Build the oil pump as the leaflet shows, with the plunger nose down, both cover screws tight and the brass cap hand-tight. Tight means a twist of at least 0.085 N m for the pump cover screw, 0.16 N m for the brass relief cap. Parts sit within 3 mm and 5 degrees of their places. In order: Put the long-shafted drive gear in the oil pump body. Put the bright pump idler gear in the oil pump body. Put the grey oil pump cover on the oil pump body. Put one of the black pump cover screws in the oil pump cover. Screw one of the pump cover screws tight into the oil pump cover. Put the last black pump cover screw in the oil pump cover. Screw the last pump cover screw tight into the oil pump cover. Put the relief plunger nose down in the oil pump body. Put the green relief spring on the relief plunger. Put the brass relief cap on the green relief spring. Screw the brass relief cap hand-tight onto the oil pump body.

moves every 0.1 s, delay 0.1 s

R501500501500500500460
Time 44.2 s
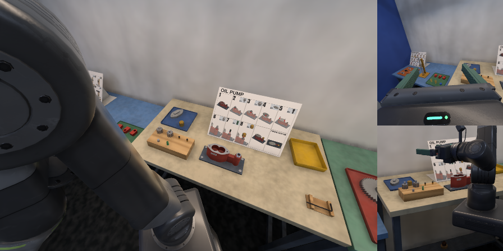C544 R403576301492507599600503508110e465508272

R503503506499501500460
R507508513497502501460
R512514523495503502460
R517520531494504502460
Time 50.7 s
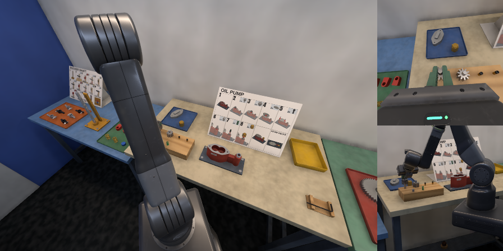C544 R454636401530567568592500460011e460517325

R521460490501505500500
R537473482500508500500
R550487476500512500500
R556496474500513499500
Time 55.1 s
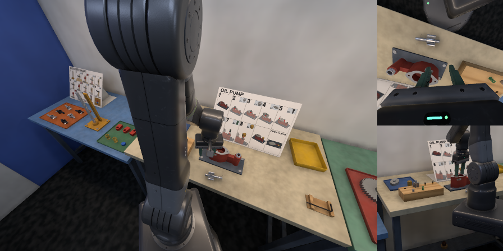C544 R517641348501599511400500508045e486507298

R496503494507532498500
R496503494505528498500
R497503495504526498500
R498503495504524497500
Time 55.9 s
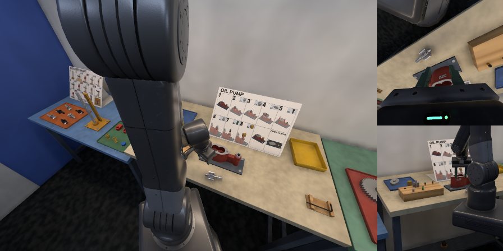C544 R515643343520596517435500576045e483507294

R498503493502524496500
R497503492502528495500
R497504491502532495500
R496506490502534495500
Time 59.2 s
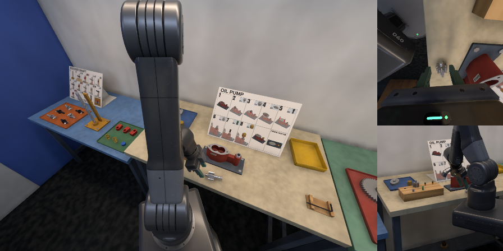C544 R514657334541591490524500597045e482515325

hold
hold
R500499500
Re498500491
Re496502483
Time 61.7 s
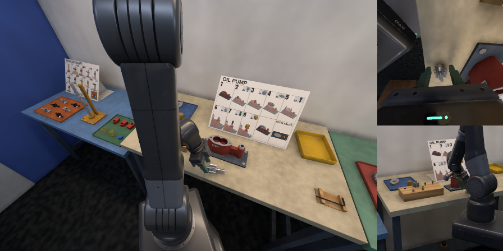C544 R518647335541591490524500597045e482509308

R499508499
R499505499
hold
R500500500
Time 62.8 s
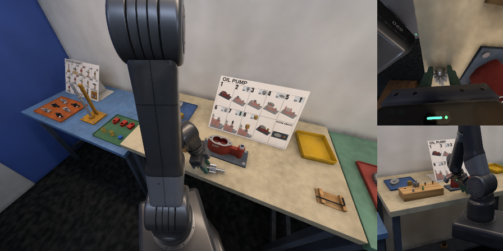C544 R518650335541591490524500597024e483510314

hold
R500500499
hold
hold
R500500500
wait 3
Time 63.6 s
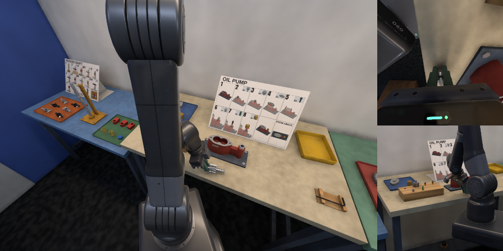C544 R518650335541591490524500597011e483510314

hold
R500490500
R501479500
R500469499
R500463500
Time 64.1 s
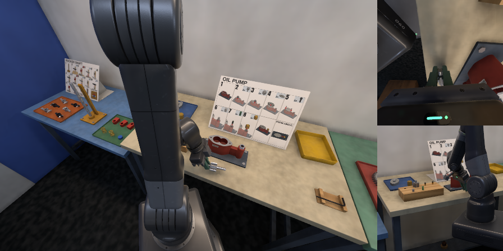C544 R518644334541591490524500597011e482509307

R500459501501501501500
R500458502501504505500
R501462505503509511500
R502468510506514517500
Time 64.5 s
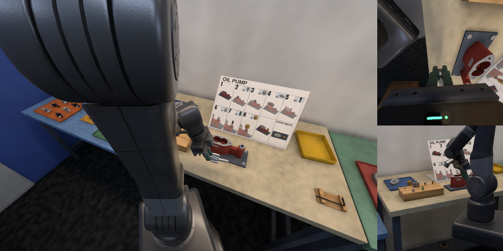C544 R518625336532594490530500595011e482506278

R503477514509517521500
R503485516511518523500
R504489517512518523500
R505490518514518522500
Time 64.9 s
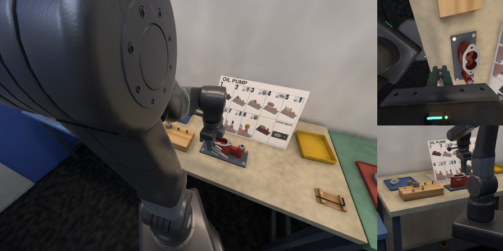C544 R519617342497600502554500584011e479506277

R505489518516519520500
R505488518517519519500
R506487518519519518500
R507486519520519517500
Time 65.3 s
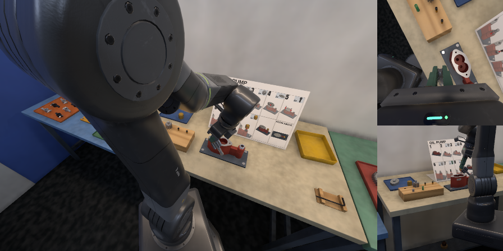C544 R521613349475593527573500568011e480506280

R508486519521519515500
R508486519522519514500
R509485519523518513500
R509486518524518511500
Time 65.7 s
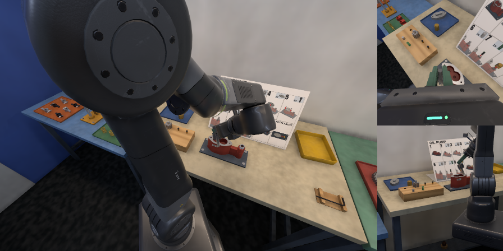C544 R526607358469568566591500542011e481506283

R509491516523517508500
R508498513520515506500
R506510508512510504500
R502520504506504502500
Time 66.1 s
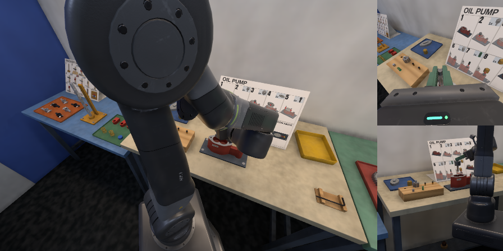C544 R530606364480544588598500522011e488506287

R499524501
R499523500
R499519500
R498515499
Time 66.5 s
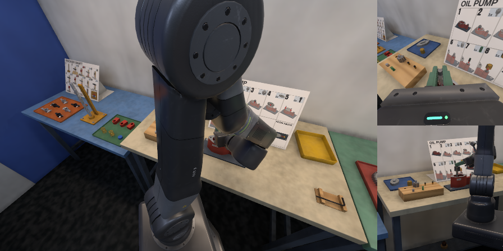C544 R530615365481542589598500521011e498508292

R498508499
hold
hold
hold
R499499500500501500500
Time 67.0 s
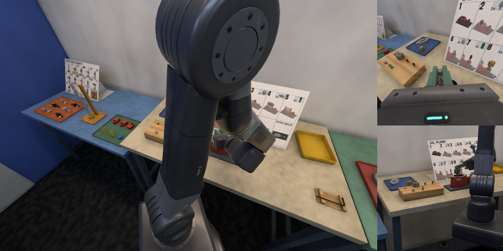C544 R530618364480542589598500521011e502509295

hold
hold
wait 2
R499500500
R500501501500499500500
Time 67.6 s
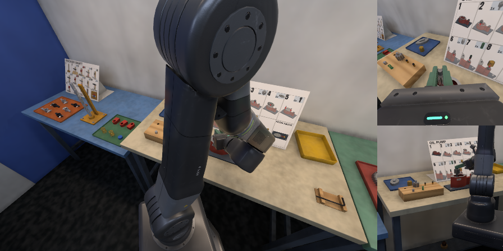C544 R530618364481542589598500521011e502509294

R500502502
R500503502
R500503501
R500502501
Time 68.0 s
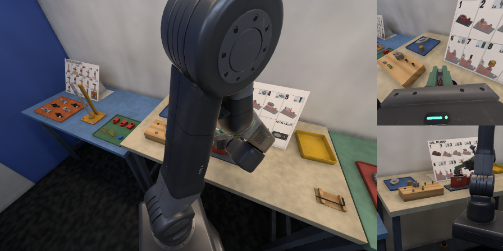C544 R530619365480542588598500522011e504509296

R499502500
R499502500
R499503500
R499504500500499500500
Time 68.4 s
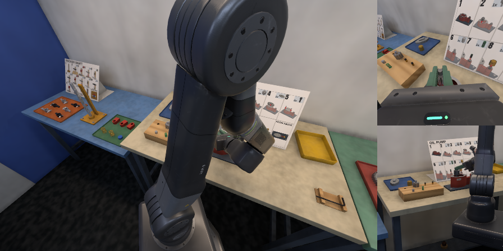C544 R530621365480542589598500521011e506510297

R499504499
R500504499
R499504500
R499505500
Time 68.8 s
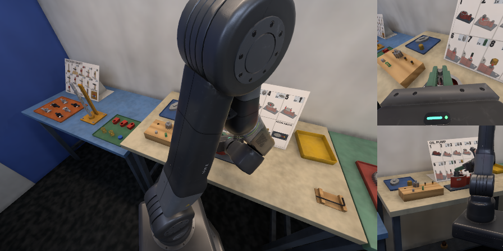C544 R530623365480542588597501522011e509511298

R499505500
R499505499
R499504499
R499504500
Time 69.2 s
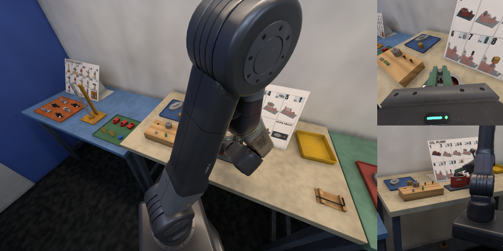C544 R530625365480542588597500522011e512512299

R499504500
R499505500
R499505499
R499505499
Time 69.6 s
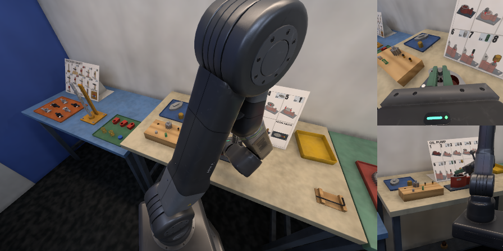C544 R530627365480542588597500522011e514512300

R499504500
R499504500
R499503499
hold
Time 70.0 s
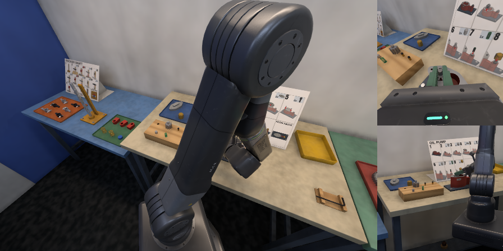C544 R530629365480542588597500522011e517514302

hold
R499500500500500500528
hold
hold
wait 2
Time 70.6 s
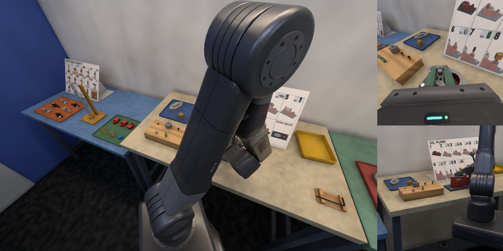C544 R530629365480542588597500522038e518514302

hold
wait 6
R499492494
R500484489499499499500
R498478484495494498500
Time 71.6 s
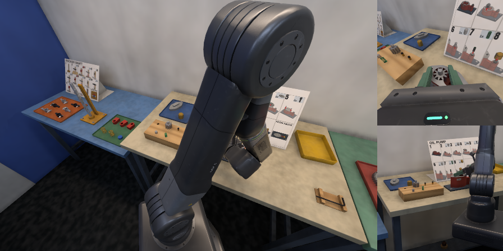C544 R530627364479542588597500522039e513512299

R494477483490487497500
R488487488484478493500
R484498495479472490500
R482504499477469486500
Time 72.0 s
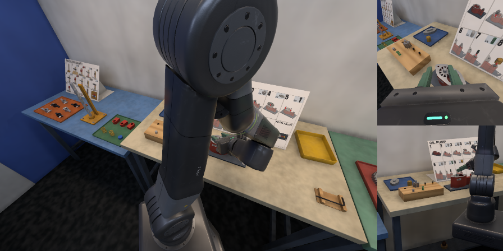C544 R528620358467555577592499540039e500508295

R483505499478467483500
R485504499481467481500
R486503499484467480500
R486503500488466480500
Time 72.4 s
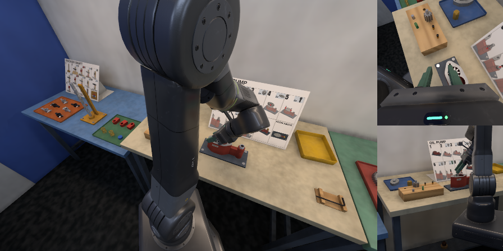C544 R521622357457583535563500578039e493507296

R486503501492465481500
R486502502495463482500
R485501503498462484500
R485501504501461486500
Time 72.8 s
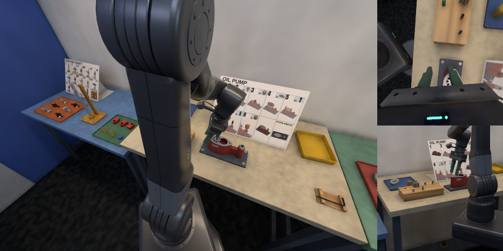C544 R514623358476597502507500600039e487507298

R485501505502460488500
R484500506503460491500
R483500507503460493500
R483500507504459495500
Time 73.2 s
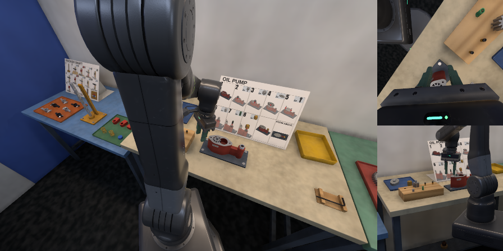C544 R509624360492600496456500590039e484507297

R482500507504459497500
R481500507503459498500
R481500508502458499500
R481500507501458500500
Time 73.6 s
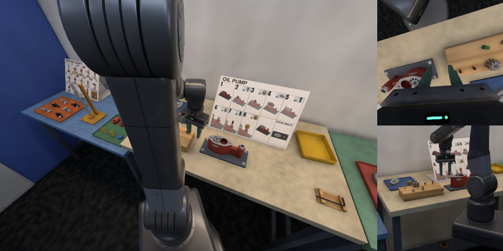C544 R500624364500600499409501541039e482507295

R482500507500459501500
R482500507499460500500
R481500506498460500500
R482500505496460499500
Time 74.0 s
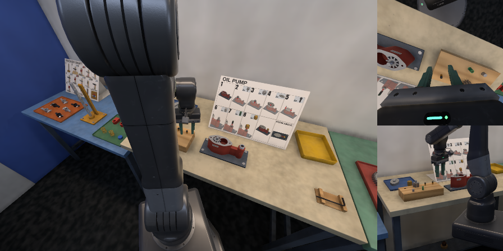C544 R492624367501600499402501480039e481507297

R483500505495461498500
R484500506495462497500
R485501506495462496500
R486500506495463494500
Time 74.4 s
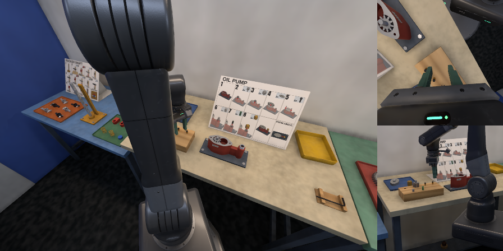C544 R486624369506600494424500435039e479508301

R486499506495464492500
R486500506496464491500
R487500507497465490500
R488499507498466489500
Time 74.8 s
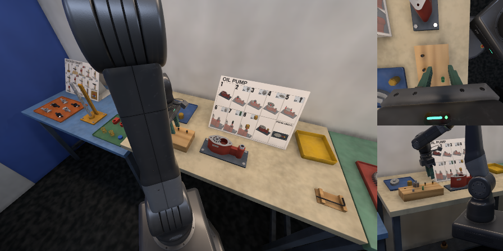C544 R480624372521598494470500405039e475508305

R488499508500467488500
R488499508502468487500
R488499509503468487500
R488498509505469487500
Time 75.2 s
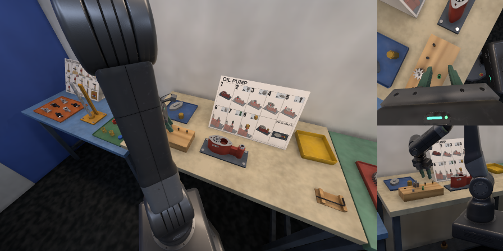C544 R474624376540591511525500403039e470509305

R488498510507470487500
R488498510508470488500
R488498510510471489500
R488497509511474490500
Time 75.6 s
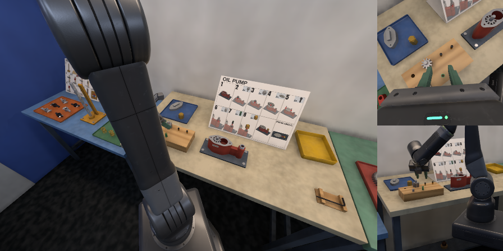C544 R469623380546582535561500421039e468509303

R488498508510477492500
R491499506508482495500
R494499503505489497500
R498499502503495499500
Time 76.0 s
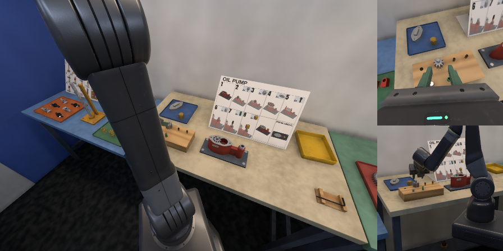C544 R464622383539569561584500446039e469509302

R500500501
R501500500
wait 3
R501499500
R502499500
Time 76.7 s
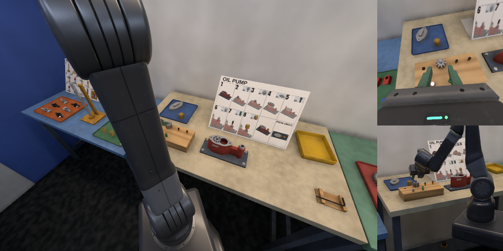C544 R463622384537567564587500450039e469509302

hold
R501500500
hold
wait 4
R503504504
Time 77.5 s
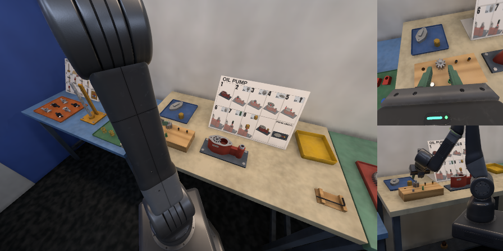C544 R464622384537567564587500450039e469509302

R506508508
R507511512
R508512513
R507512512
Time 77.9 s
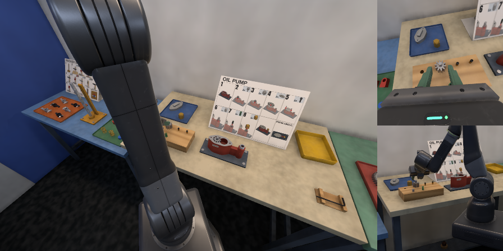C544 R466627389537567564587500450039e468510310

R507510511
R506508509
R505507507
R504506506
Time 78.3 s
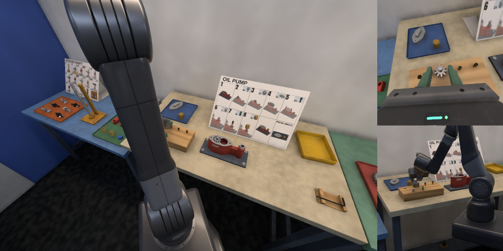C544 R469630392537567564587500450039e467512315

R503505505
R502503503
hold
hold
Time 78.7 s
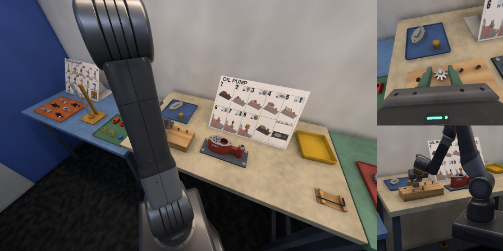C544 R470632394537567564587500450039e467513319

R500499499
R500499499500500500460
hold
hold
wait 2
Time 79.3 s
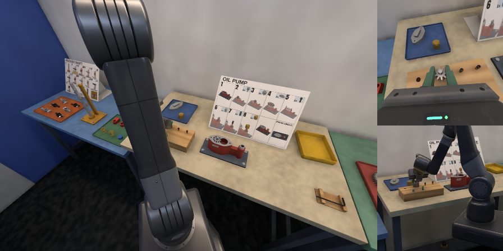C544 R470632394537567564587500450014e467513318

hold
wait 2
R500491500
R501481500
R503469498
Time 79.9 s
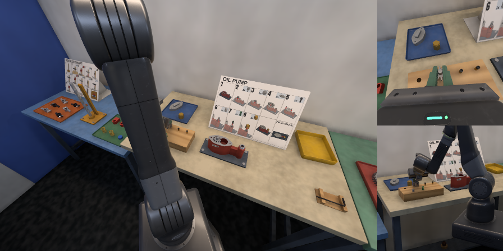C544 R470630394537567564587500450012e468513317

R507462496500502499500
R519463490500505499500
R531470484500508500500
R543482479501511500500
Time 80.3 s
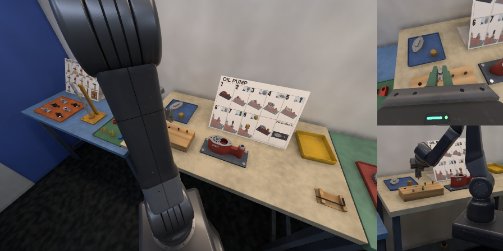C544 R475615392540568562584500446011e473508302

R551493476501513500500
R554498475500514499500
R554499474500515499500
R553500474500515499500
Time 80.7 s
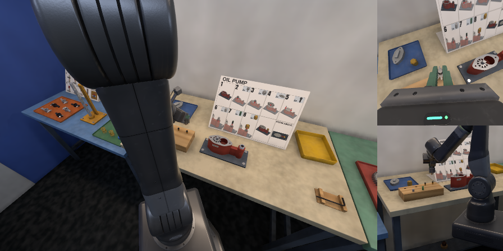C544 R500612380552567552571500429011e481506289

R553500474500514499500
R553499474500514500500
R553499474500514500500
R552500474500514499500
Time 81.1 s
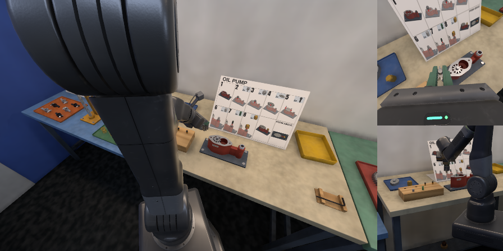C544 R520612371560568542557500418011e482506285

R549503476500513499500
R537511481500511499500
R524519487500507499500
R511519494
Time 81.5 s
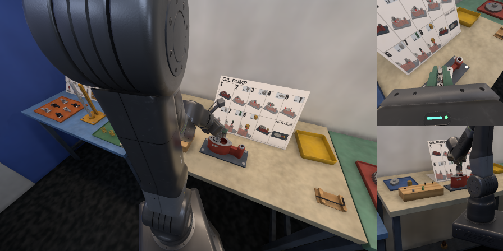C544 R539617362567567531542500409011e484506290

R504514498500501500500
R500507500
hold
R499500499
